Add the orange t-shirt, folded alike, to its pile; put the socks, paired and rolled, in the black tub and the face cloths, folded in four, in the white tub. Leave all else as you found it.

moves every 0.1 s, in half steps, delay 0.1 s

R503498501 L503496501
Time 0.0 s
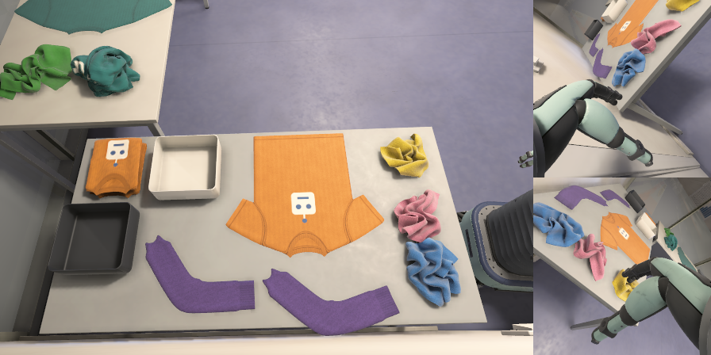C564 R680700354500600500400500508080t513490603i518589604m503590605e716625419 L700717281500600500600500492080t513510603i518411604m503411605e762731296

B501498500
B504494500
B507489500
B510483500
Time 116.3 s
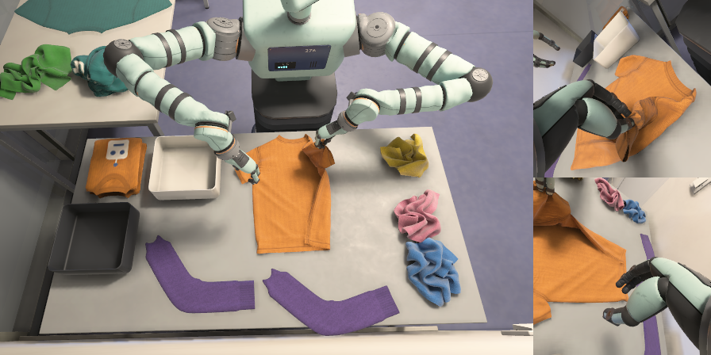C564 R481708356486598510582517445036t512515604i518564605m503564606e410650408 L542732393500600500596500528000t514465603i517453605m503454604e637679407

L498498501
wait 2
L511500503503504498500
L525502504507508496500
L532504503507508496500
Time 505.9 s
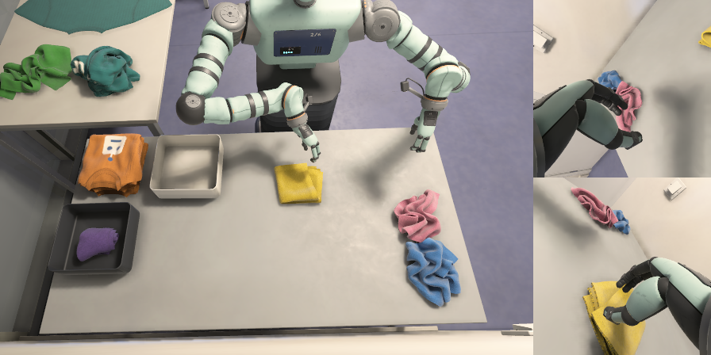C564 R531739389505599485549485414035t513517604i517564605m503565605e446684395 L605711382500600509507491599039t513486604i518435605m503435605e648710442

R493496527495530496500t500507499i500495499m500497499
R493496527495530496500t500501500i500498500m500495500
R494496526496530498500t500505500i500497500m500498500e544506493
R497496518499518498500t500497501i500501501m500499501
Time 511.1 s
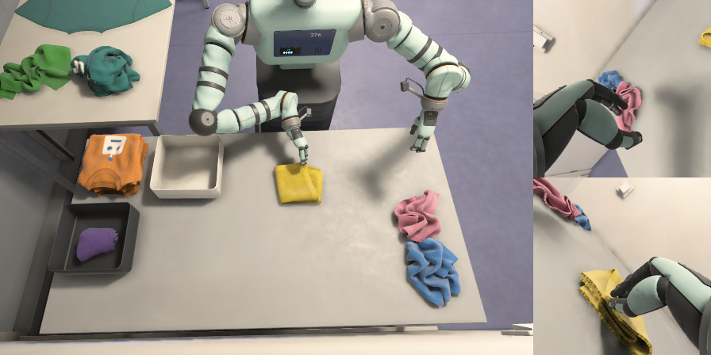C564 R526749388513586451523449417006t513529605i517546606m504549605e449705400 L605711382500600509507491599039t513486604i518435605m503435605e648710442

R496494516495500499500t500496500i500507499m500504500e496520509
R496492516i500504499e494524513
R497494518496500498500t500495500i500505500m500504500e493526516
R495496519495500499500t500495500i500504500m500504500
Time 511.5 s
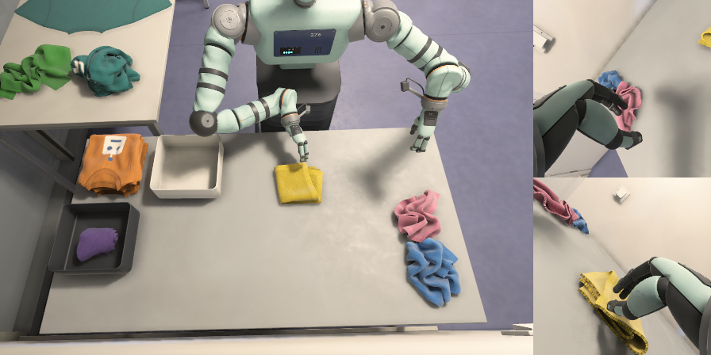C564 R526748391514585449522447418015t513526604i517553605m503553605e447711403 L605711382500600509507491599039t513486604i518435605m503435605e648710442

R495496519495500499500t500493500i500507500m500507500
R497496515
hold
R498498504
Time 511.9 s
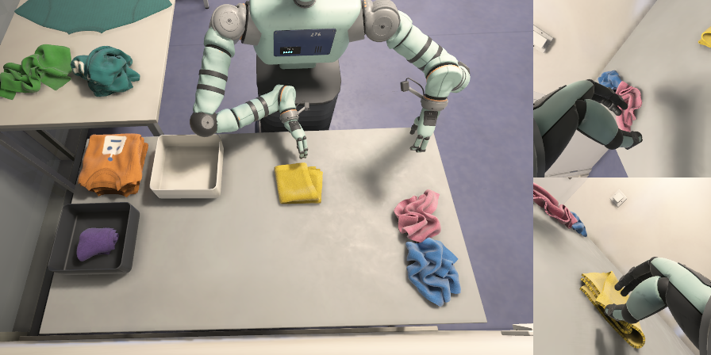C564 R525748394515583446522444420026t513520604i517559605m503559605e447714404 L605711382500600509507491599039t513486604i518435605m503435605e648710442

hold
hold
Re512482489
Re525458472
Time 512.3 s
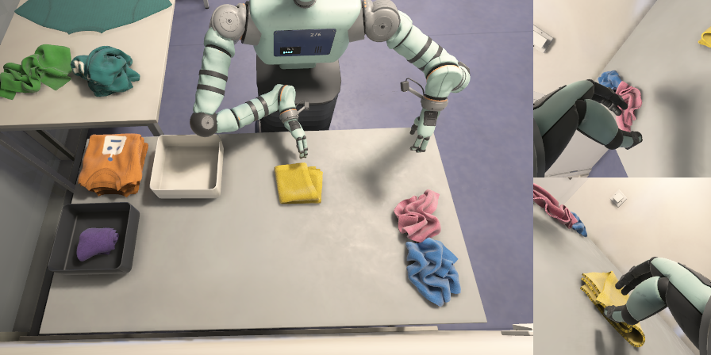C564 R525748394515583446521444420029t513519604i517560605m503561605e447714404 L605711382500600509507491599039t513486604i518435605m503435605e648710442

Re536442466
Re543438466
Re545438470
Re531458482
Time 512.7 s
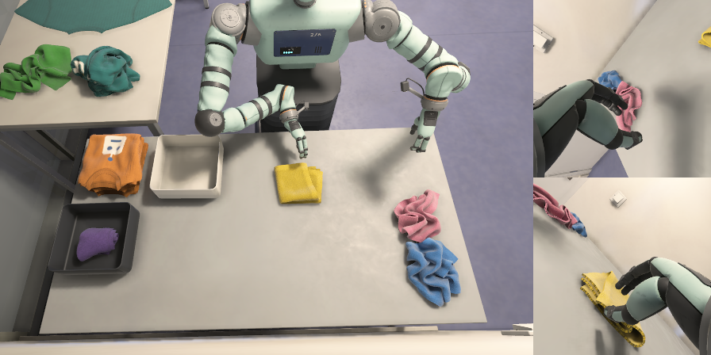C564 R525748394515583446521444420029t513519604i517560605m503561605e456700396 L605711382500600509507491599039t513486604i518435605m503435605e648710442

hold
hold
R501504497501500502500
R503512494504498502500
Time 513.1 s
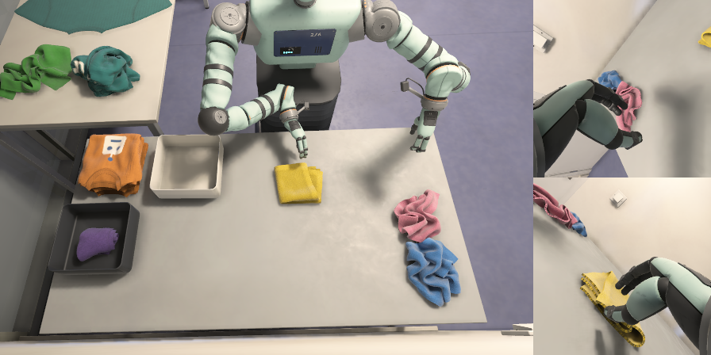C564 R525749393514583446522445420029t513519604i517560605m503561605e458698395 L604711382500600509507491599039t513486604i518435605m503435605e648710442

R505514493e502494499
R505514493503498501500e497502502
R503512494505498501500e497498499
R503512494505498501500e499496498
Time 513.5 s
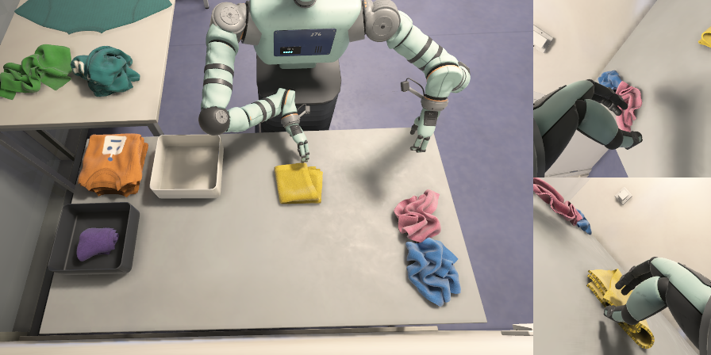C564 R527753391514585449524447418029t513519604i517560605m503561605e458698395 L605711382500600509507491599039t513486604i518435605m503435605e648710442

R503514494504498500500e500498500
R503514494503498501500e500498500
R504506491e497500499
R502498487e493498500
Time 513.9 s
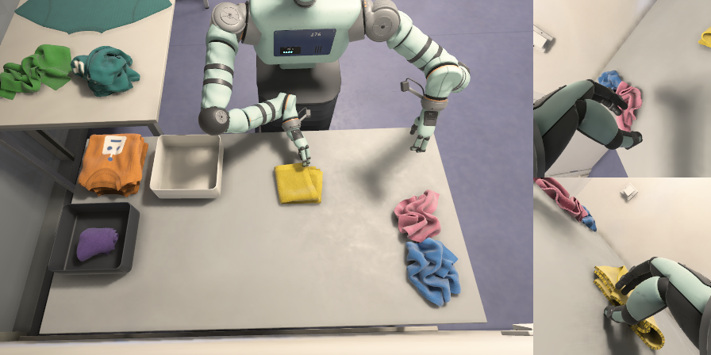C564 R528755389514586452525450417029t513519604i517560605m503561605e458698396 L605711382500600509507491599039t513486604i518435605m503435605e648710442

R501498486t500499500e491498501
R502498487e493498500
R502498487e493500500
R502498487500500500500e491500501
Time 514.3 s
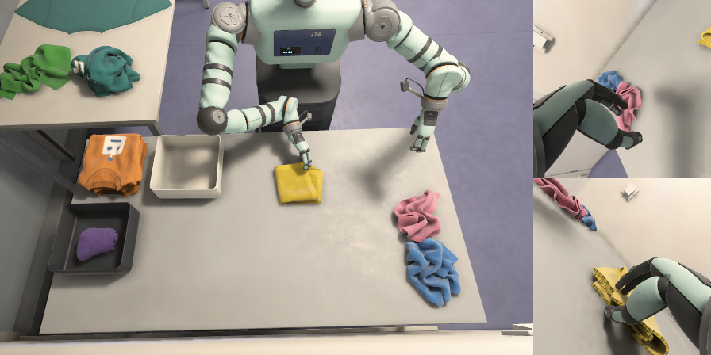C564 R529756386514586452525450417029t513519604i517560605m503561605e456699396 L605711382500600509507491599039t513486604i518435605m503435605e648710442

R499494491e489502501
R497490495t500498500e488502502
R498488497t500499500e488504502
R498488497e490502503
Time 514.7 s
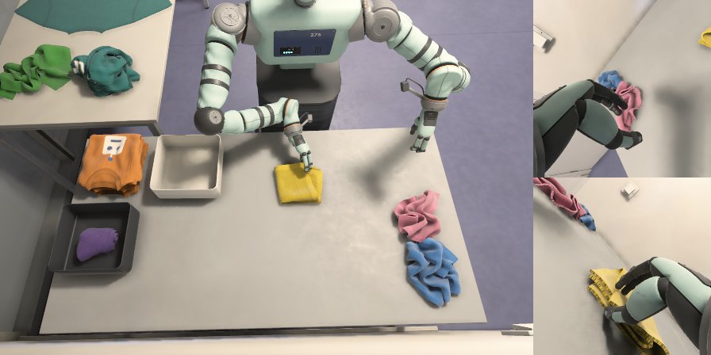C564 R529754384514587452525450417030t513517604i517560605m503561605e454699397 L605711382500600509507491599039t513486604i518435605m503435605e648710442

R498490497t500501500e490504503
R499490498e490504503
R500492500e494502501
hold
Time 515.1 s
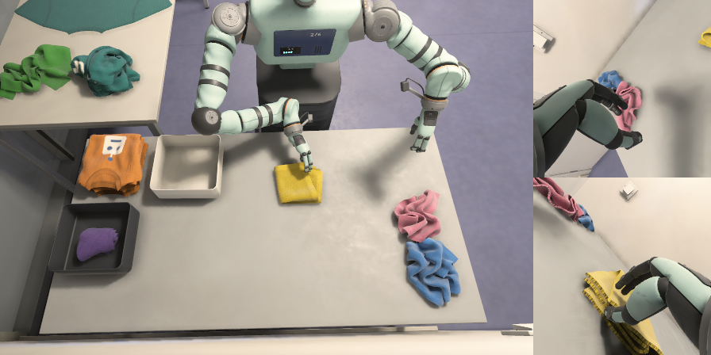C564 R529753383514587452525450417030t513518604i517560605m503561605e452700397 L605711382500600509507491599039t513486604i518435605m503435605e648710442

hold
R496494498
R494490494
R493488492
R492490493t500502500i500498500m500497500
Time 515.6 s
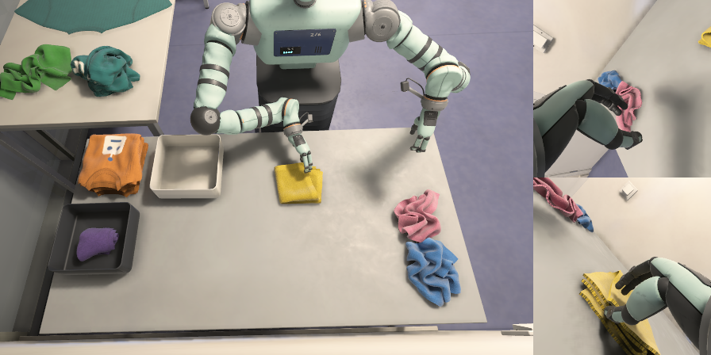C564 R528752382514586452525450417030t513518604i517560605m503561605e451699397 L605711382500600509507491599039t513486604i518435605m503435605e648710442

Rt500503500m500499500
R496498505t500502500m500498500
R497500506
R497500506t500504499i500497499m500498499
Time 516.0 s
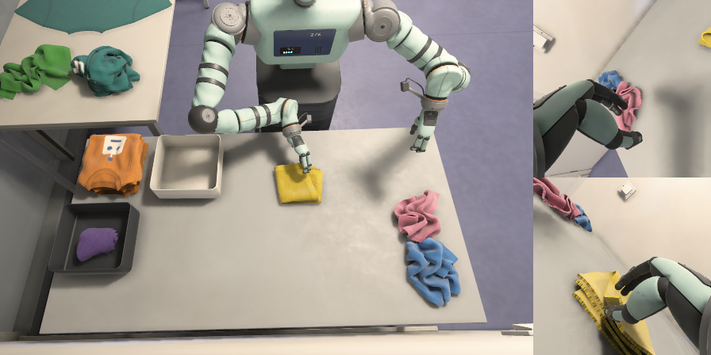C564 R527751382514586452525450417026t513520604i517559605m503559605e450699397 L605711382500600509507491599039t513486604i518435605m503435605e648710442

R497500506t500501500i500498500m500498500
R497500506t500504500i500496500m500496500
R497500506
R497500506t500503500i500496500m500496500
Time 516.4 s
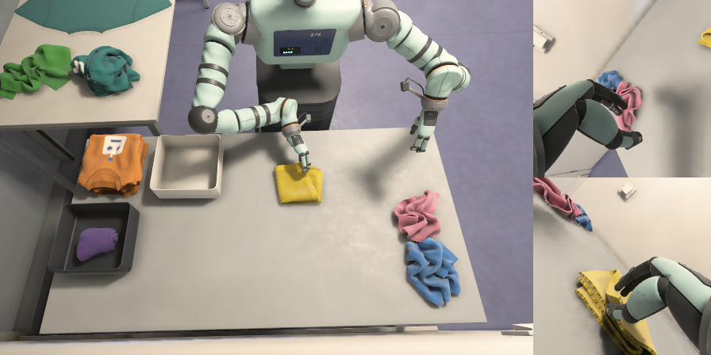C564 R527752382514586452525450417022t513522604i517556605m503557605e450699397 L605711382500600509507491599039t513486604i518435605m503435605e648710442

Rt500503500i500496500m500495500
R498498504t500503500i500496500
R498498504t500503500i500496500m500495500
R498498504t500503500i500496500m500495500
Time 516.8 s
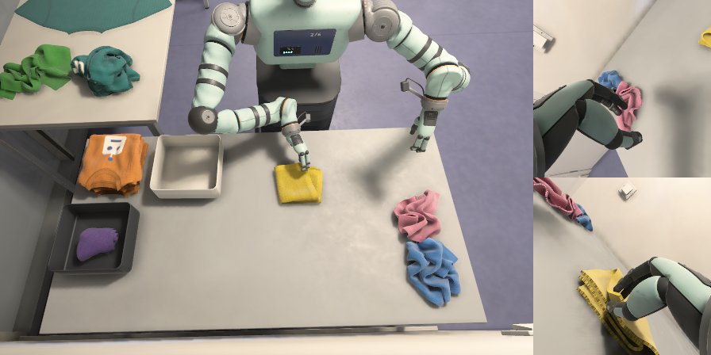C564 R527752383514586452525450417012t513526604i517551605m503551605e449700398 L605711382500600509507491599039t513486604i518435605m503435605e648710442

Rt500504500i500496500m500495500
Ri500495500m500495500
Rt499504500i500495500m500495500
Rt499504500i500495500m500495500
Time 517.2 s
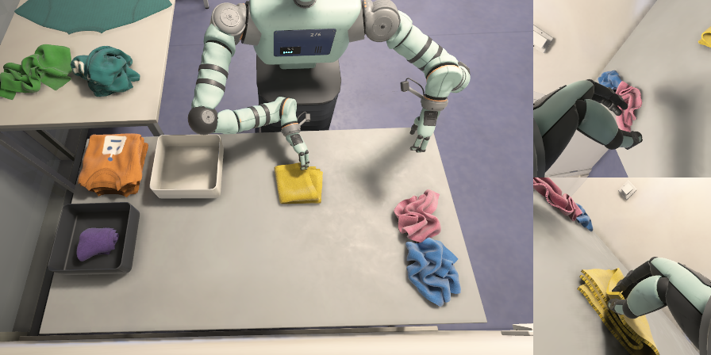C564 R527752383514586452525450417003t513530604i517546605m503545605e449700398 L605711382500600509507491599039t513486604i518435605m503435605e648710442

Rt500504500i500495500m500495500
Rt500505500i500494499m500494500
Rt500507499i500494498m500494499
Rt500507498m500496498
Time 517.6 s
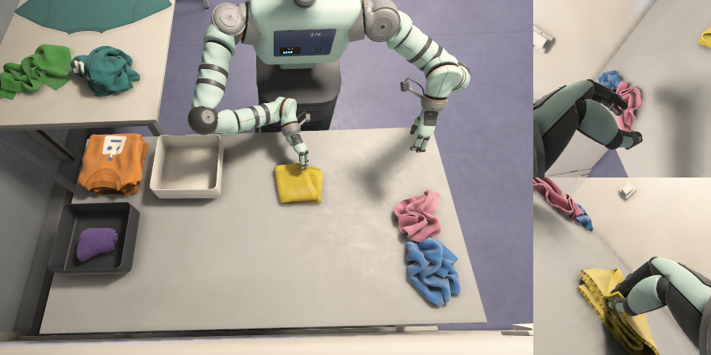C564 R527752383514586452525450417000t513530606i518543606m503543607e449700398 L605711382500600509507491599039t513486604i518435605m503435605e648710442

Rt501513496i499492497m501494497
R499494503t501518494i499489496m501493496
R501484502503500501500t501518493i499488495
R503476498e503480494
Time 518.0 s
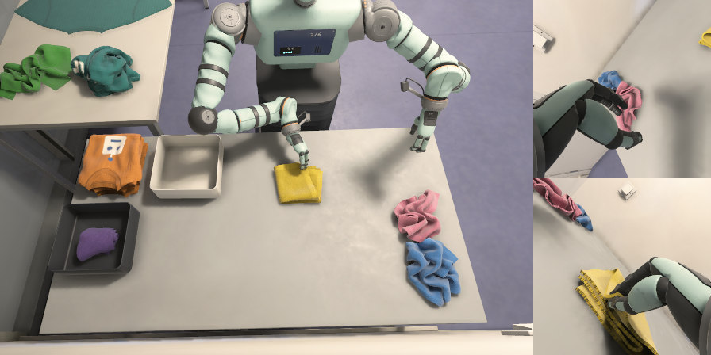C564 R527752383514587452525450417000t513531605i519541605m503542607e449700398 L605711382500600509507491599039t513486604i518435605m503435605e648710442

R505476497503500501500t501518494m501492496e505478493
R506480499503500501500t500517494i494491496e506484494
R506486499503500501500i494491496
R508490498503500501500
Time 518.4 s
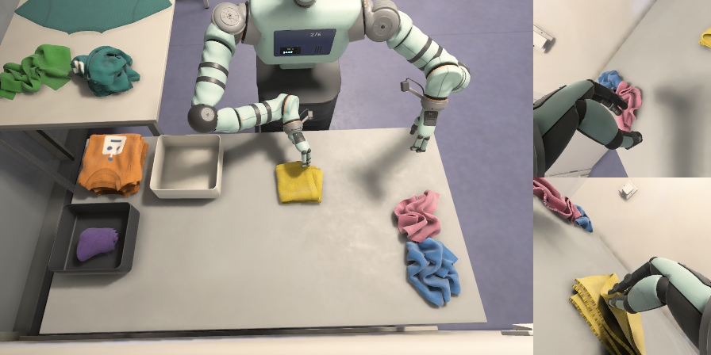C564 R528748383513588454526453416000t513533605i517542605m503540606e451696396 L605711382500600509507491599039t513486604i518435605m503435605e648710442

R511494499t501517494i499488495
R513496499502500499500
R515498498503500501500
R517498497503500501500
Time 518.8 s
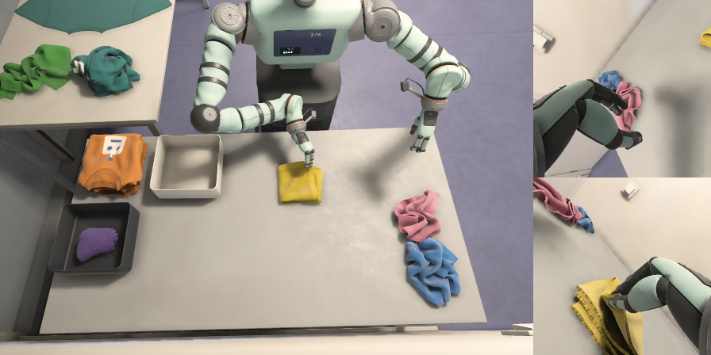C564 R531747382513589456526454415000t513533605i516542605m502540606e453696396 L605711382500600509507491599039t513486604i518435605m503435605e648710442

R518498499
R516500500502500499500e519496496
R514500501503500501500
R513500499
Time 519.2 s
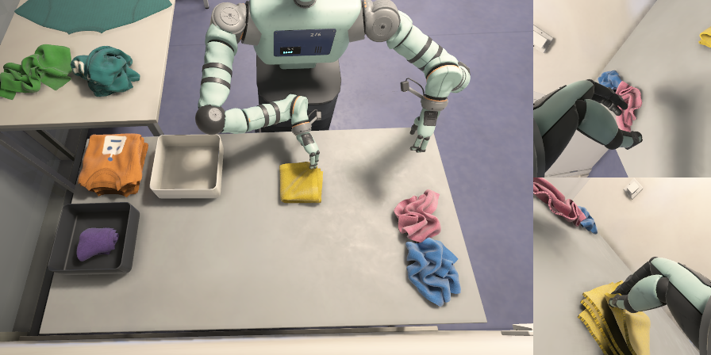C564 R535748381513590458526456414000t513533605i516542605m502540606e456696395 L605711382500600509507491599039t513486604i518435605m503435605e648710442

R511502499
R509506499
R508510502
R508512502
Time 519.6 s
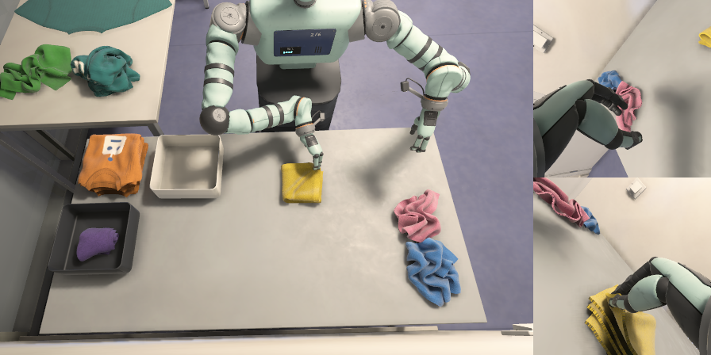C564 R538750381512590458526456414000t513533605i516542605m502540606e460698395 L605711382500600509507491599039t513486604i518435605m503435605e648710442

R507512500
R503510501
R499504503
hold
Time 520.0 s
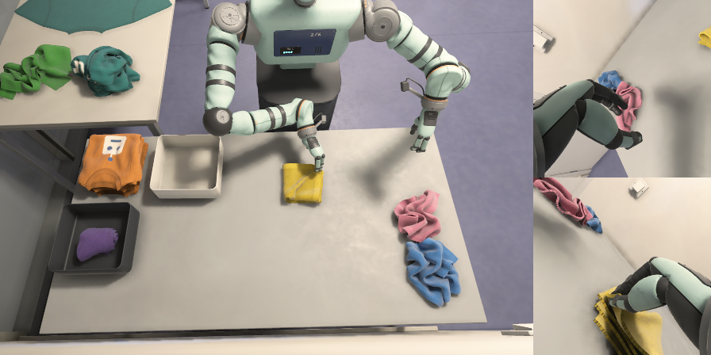C564 R539752381512590458526456414000t513533605i516542605m502540606e461699396 L605711382500600509507491599039t513486604i518435605m503435605e648710442

hold
R499498505
R498498508
R497498511
R497498511e502498499
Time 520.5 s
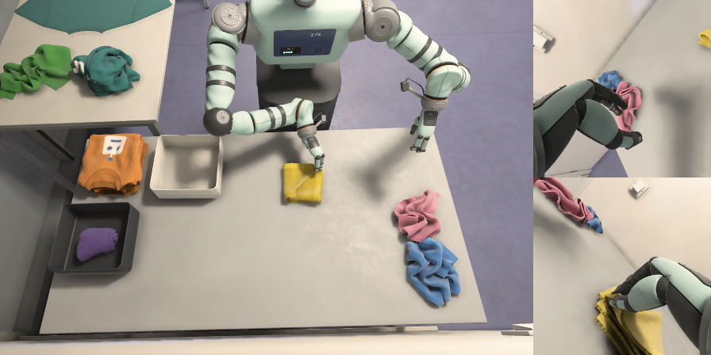C564 R539753382512590458526456414000t513533605i516542605m502540606e461701396 L605711382500600509507491599039t513486604i518435605m503435605e648710442

R497498511
R496496509t501516494i500488495
R497496506t501512496i501492497m501498498
R497496506t500507498i501497499m501501499
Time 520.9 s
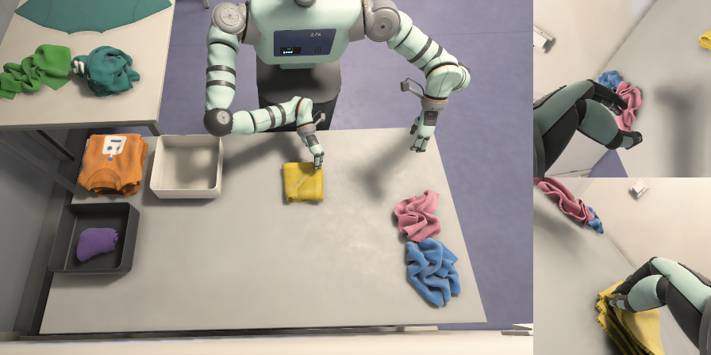C564 R539753383512590458526456414000t513533605i516542605m502540606e461701396 L605711382500600509507491599039t513486604i518435605m503435605e648710442

R498496508t500497499i502508501m500509500
Rt499502499i500503500m501503499
R497494506t500497499i500510500m501508499
R496494509t501501499i500506499m501503499
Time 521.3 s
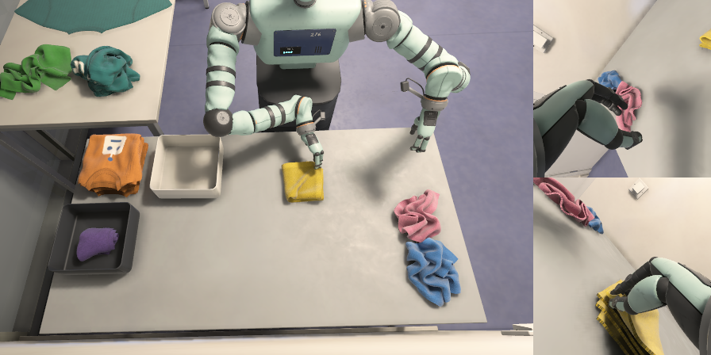C564 R539752384512590458526456414001t512532605i518544606m503545605e461701396 L605711382500600509507491599039t513486604i518435605m503435605e648710442

R496492514503500501500t501495499i500510496m501509499
R495488519505500501500t500498500i500506497m501505500
R493484525505500501500t500493500i500511497m501510500
R494482526505500501500t500494501i500505501m500505501e500500500
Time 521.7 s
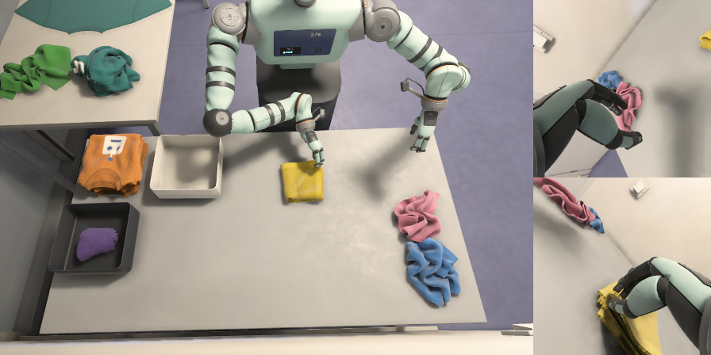C564 R538751388512591460526459413012t513529604i518554603m504553604e460703397 L605711382500600509507491599039t513486604i518435605m503435605e648710442

R492482523505500501500t500489500i500507502m499508500e499494498
R491482517505500501500t500494500i500501502m499502500
R489480509506498503500t500491500i500505501m499506500
R488480502508496502500t500497500i500501501m500502501
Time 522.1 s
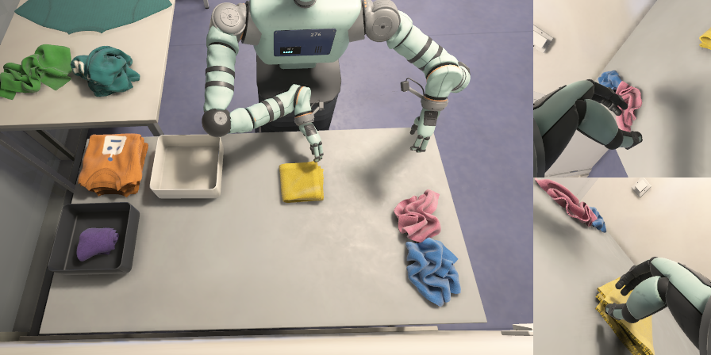C564 R536747392510593464527463411027t512520604i518560605m504560605e458701396 L605711382500600509507491599039t513486604i518435605m503435605e648710442

R486478499508494502500t500494500i500504500m500505500
R482476501509494504500t500497500i500502500m500502500
R480476502509496504500t500496500i500503500m500503500
R480476502508496502500
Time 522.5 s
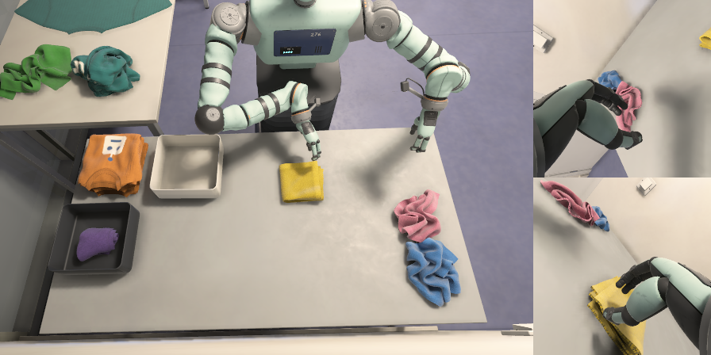C564 R533743392509595471532470410036t512515604i518564605m503564605e454694395 L605711382500600509507491599039t513486604i518435605m503435605e648710442

R479474500508494502500t500497500i500503500m500503500e473460497
R475472501508494502500
R472472500509494504500t500498500i500502500m500502500
R475474501506496503500
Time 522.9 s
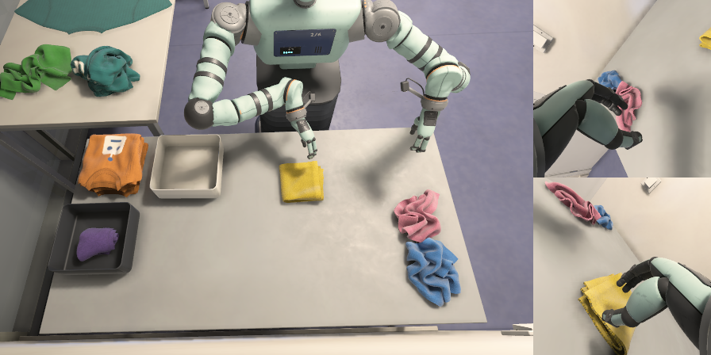C564 R529739392509597477535475410041t512512604i518566605m503566605e449688395 L605711382500600509507491599039t513486604i518435605m503435605e648710442

R485482502504498502500
hold
hold
hold
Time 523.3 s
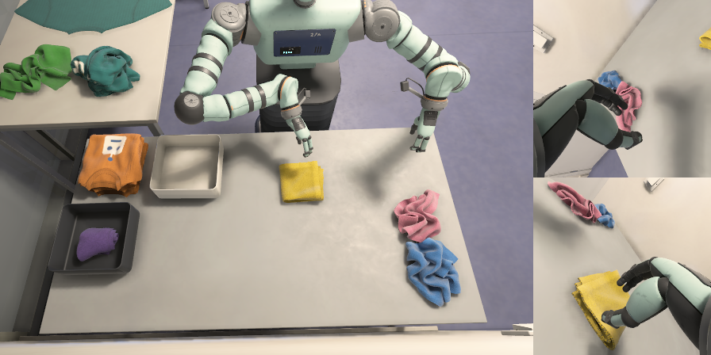C564 R526735392507598481538479410043t512512604i518567605m503567605e444684396 L605711382500600509507491599039t513486604i518435605m503435605e648710442

R496506484503506501500t501501500i500499500m500499500
R493516467507512500500t501502500i500498500m500498500
R491520464508514502500t501505500m500499500
R492520466508512502500t500502500i500498500m500498500
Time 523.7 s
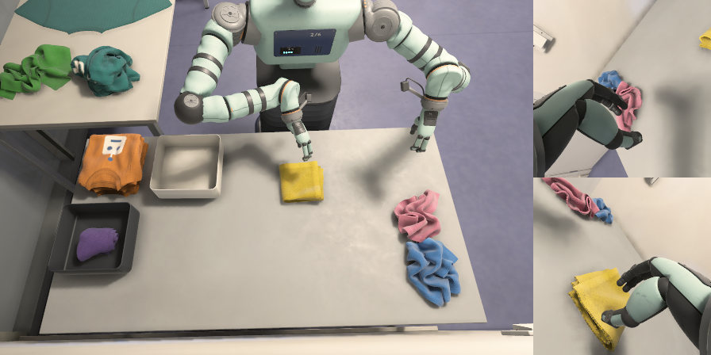C564 R525738387506599484533483407041t513512604i518566605m503566605e444685396 L605711382500600509507491599039t513486604i518435605m503435605e648710442

R494520469508512502500t500503500i500498500m500499500
R494520473508514502500t500506499i500495499m500497499e508500498
R495518480508514502500t499500500i500499500m500499500
R497518486508514502500t500505500i500497500m500498500
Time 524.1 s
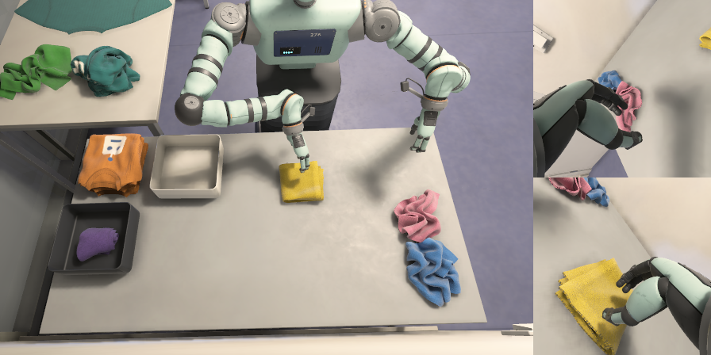C564 R524743380502599490523490403033t513517604i518563605m503564605e445685396 L605711382500600509507491599039t513486604i518435605m503435605e648710442

R497518490508510502500t500499501i500500501
R496518493505506501500t500503500i500498500
R498518497503504501500t500498500i500501500
R498518497503504501500
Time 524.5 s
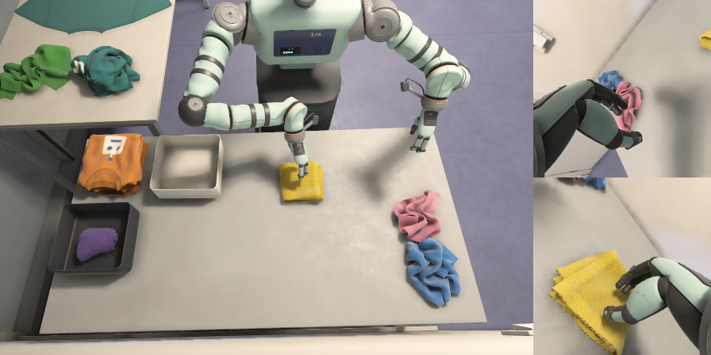C564 R523747378500600495517495402032t513518605i518562605m503563605e446687395 L605711382500600509507491599039t513486604i518435605m503435605e648710442

R498520497504504500500i500501500
R499520498504506500500
R497518499503506501500
R497516499503504501500
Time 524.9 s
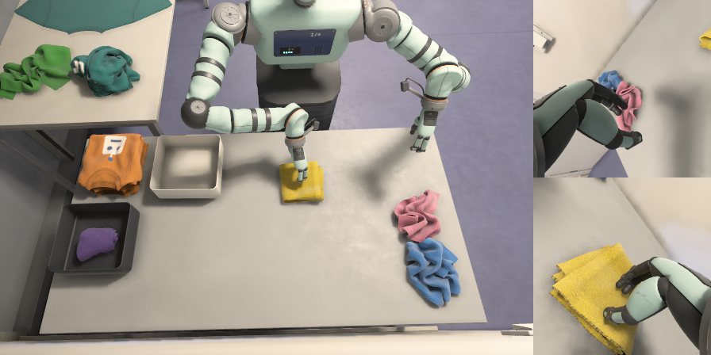C564 R523753377500600498513499401033t513517604i518563605m503563605e448691396 L605711382500600509507491599039t513486604i518435605m503435605e648710442

R498508501
hold
hold
hold
B499500500
